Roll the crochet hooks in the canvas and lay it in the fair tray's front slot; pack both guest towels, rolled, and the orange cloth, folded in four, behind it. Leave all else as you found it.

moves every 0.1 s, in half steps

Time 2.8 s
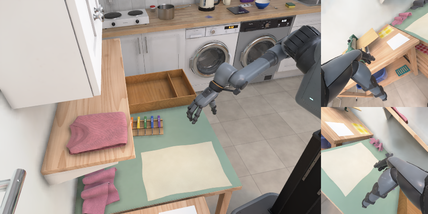C539 R541675445500600499409500459096t517487622i529606624m506607625r482607621e641619498 L586661305500600500597501525096t517513622i529394623m506393625r482393621e673571264

L521514488
L513508493500502500500
hold
hold
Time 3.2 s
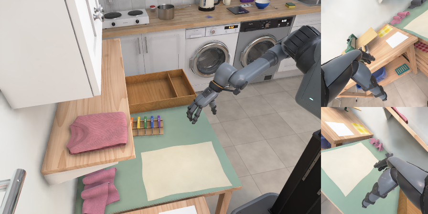C539 R541675445500600499409500459096t517487622i529606624m506607625r482607621e641619498 L589662303500600500597500524096t517513622i529394623m506393625r482393621e676569265

hold
B500500498
B500500494
B500500487
L500500500 B500500480
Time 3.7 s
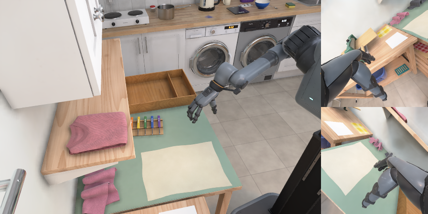C539 R542675447500600500408500460096t517487622i529606624m506607625r482607621e643619498 L587662304500600500598500522096t517513622i529394623m506393625r482393621e674569265

B500500474
R500500502 B500500469
L498500500 B500500463
B500500458
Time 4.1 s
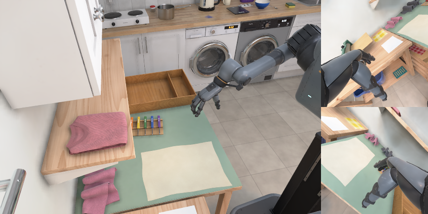C539 R547675457500600499405500469096t517487622i529606623m506607625r482607621e653618499 L579662311500600500599500513096t517513622i529394623m506393625r482393621e662569264

B500500453
B500500448
Re500494504 L500500502 B500500443
R502500502 B500500439
